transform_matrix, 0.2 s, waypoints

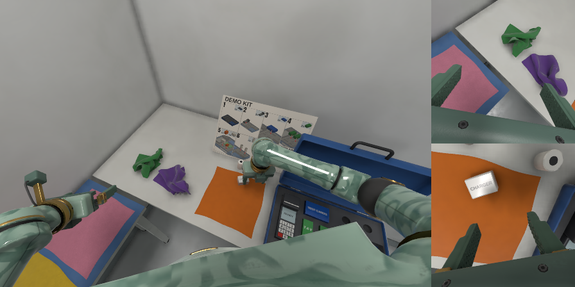R 371 -232 105, 0 -1 -100, -16 -99 1, 65. L 353 298 278, 67 0 -74, -1 -100 -1, 110. Base. Head -12 52. Camera 96 -15 748, 61 -12 -78, -20 -98 0
right matrix: 0.988 -0.157 -0.003 0.371 -0.157 -0.988 -0.007 -0.232 -0.002 0.008 -1.000 0.105; gripper: 0.065
left matrix: 0.745 -0.006 0.667 0.353 -0.010 -1.000 0.002 0.298 0.667 -0.008 -0.745 0.278; gripper: 0.110
base: 0.000 0.000 0.000
head: -0.201 0.900

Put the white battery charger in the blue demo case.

right matrix: 0.995 -0.101 0.006 0.404 -0.101 -0.995 -0.009 -0.219 0.007 0.009 -1.000 0.095
